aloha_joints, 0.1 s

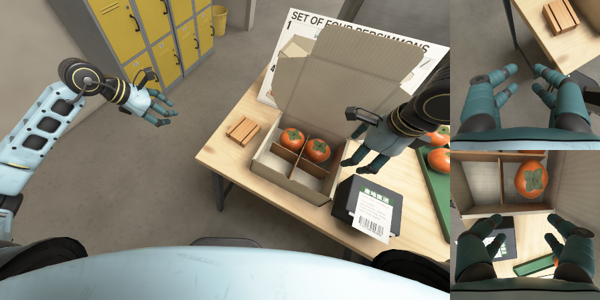R joints -27 89 33 138 85 -91 76, 357 -319 137, 15 -7 -99, 86 -48 17, 69, tips 19 -43 131, 19 43 131, -19 43 131, -19 -42 131. L joints 28 53 -23 112 -101 76 -116, 499 189 106, 30 -54 -79, -87 -49 0, 23, tips 19 20 131, 19 -19 131, -19 -20 131, -19 20 131. Torso joints 641. Base. Camera 120 2 526, 51 2 -86, 3 -100 0
[0.492, 0.926, -0.410, 1.956, -1.758, 1.319, -2.023, 0.21, 0.019, 0.020, 0.131, 0.019, -0.019, 0.131, -0.019, -0.020, 0.131, -0.019, 0.020, 0.131, -0.480, 1.560, 0.580, 2.410, 1.478, -1.589, 1.335, 0.62, 0.019, -0.043, 0.131, 0.019, 0.043, 0.131, -0.019, 0.043, 0.131, -0.019, -0.042, 0.131, 0.641, 0.000, 0.000, 0.000]

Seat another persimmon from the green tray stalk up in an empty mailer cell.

[0.494, 0.925, -0.411, 1.955, -1.759, 1.320, -2.023, 0.21, 0.019, 0.020, 0.131, 0.019, -0.020, 0.131, -0.019, -0.020, 0.131, -0.019, 0.020, 0.131, -0.561, 1.152, 0.777, 2.442, 1.328, -1.874, 1.052, 0.63, 0.019, -0.043, 0.131, 0.019, 0.043, 0.131, -0.019, 0.043, 0.131, -0.019, -0.043, 0.131, 0.641, 0.000, 0.000, 0.000]
